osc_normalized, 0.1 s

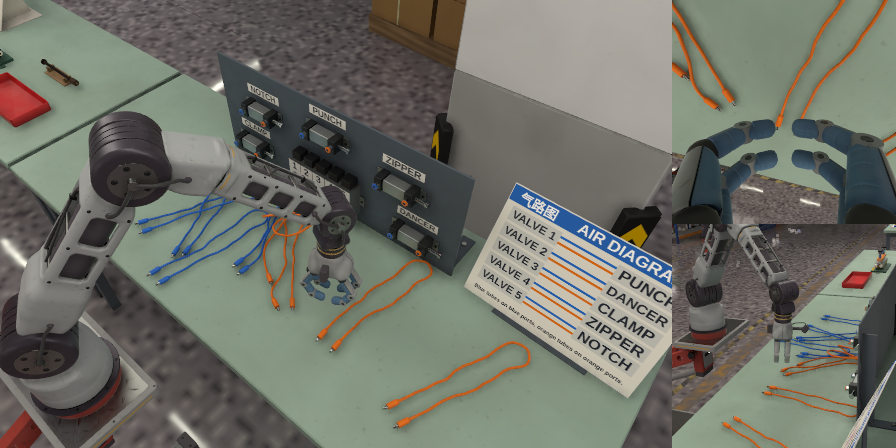R 757 -287 123, -8 -2 -100, 37 -93 -1, 15, tips 18 -16 131, 18 16 131, -18 15 131, -18 -15 131. Base. Camera 278 -740 1089, 50 45 -74, 65 -76 -2

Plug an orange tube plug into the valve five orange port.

[-0.040, -0.089, 0.006, -0.003, 0.006, -0.162, 0.76, 0.000, 0.000, 0.000, 0.000, 0.000, 0.000, 0.000, 0.000, 0.000, 0.000, 0.000, 0.000, 0.000, 0.000, 0.000]
